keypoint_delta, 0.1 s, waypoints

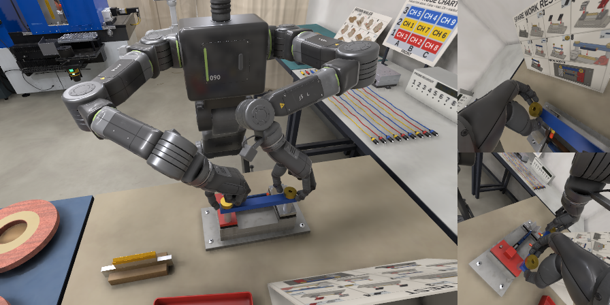R -20 479 398, -1 100 0, 92 1 40, 35, tips 15 22 124, 23 71 125, 5 72 125, -10 42 57, -22 41 51. L 139 479 426, 0 100 0, -93 0 36, 33, tips 13 -23 124, 24 -70 125, 6 -71 125, -10 -43 56, -22 -42 51. Base. Camera 638, -2 63 78, 100 3 0

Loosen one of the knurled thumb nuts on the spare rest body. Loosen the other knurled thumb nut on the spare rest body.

R500500500493500514510500487t500500500i500500500m500501500r500499503l501499504 L500500500504500515498500485t500500500i500499500m500500500r500501500l500500500 B499500500
